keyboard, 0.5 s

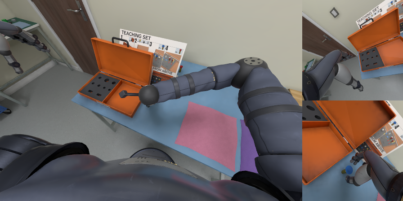R -16 481 310, 0 100 0, 6 0 100, 47, tips 15 16 124, 23 78 126, 6 78 125, -10 40 66, -22 39 60. L -403 212 306, 0 100 0, -15 0 -99, 96, tips 15 12 123, 21 -106 124, 4 -106 125, -13 -107 122, -28 -104 102. Base. Head 9 57. Camera 550, 0 84 54, 100 0 0

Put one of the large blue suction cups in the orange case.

R> f30
